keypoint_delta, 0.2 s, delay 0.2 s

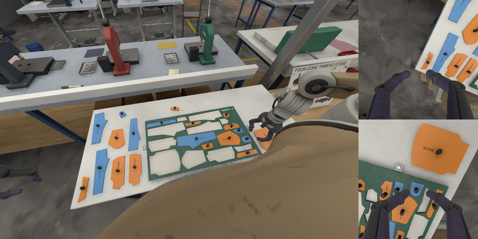R 375 530 269, 0 100 2, 45 2 -89, 34, tips 0 -26 146, 0 25 146. L -469 418 36, 0 100 0, 78 0 63, 33, tips 0 25 146, 0 -25 147. Base. Head -28 56. Camera 601, 0 83 56, 100 0 0

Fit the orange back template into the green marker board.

R591502501498500500502498492t500500500i500500500 L501500500t500500500i500500500 B500500500
